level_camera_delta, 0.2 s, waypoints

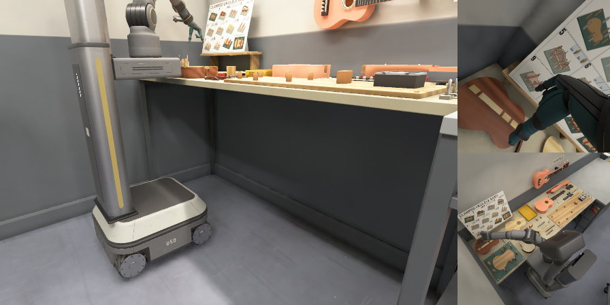R -197 -115 1788, 4 100 3, 78 -5 62, 61, tips 13 -11 103, 13 89 104, 5 36 63. Base. Camera 877, 0 32 95, 100 1 0

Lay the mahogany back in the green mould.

R498522505500500500492t500507500i500493500m500500500 B500500500
